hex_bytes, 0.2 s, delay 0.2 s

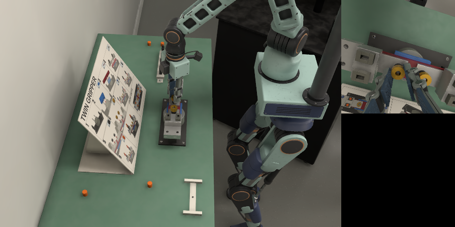R 29 1024 1062, 1 100 0, 48 0 -88, 24. Base. Camera 1144, 1 73 69, 100 -1 0

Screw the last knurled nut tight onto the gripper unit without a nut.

80580580580C80043EB73800800800
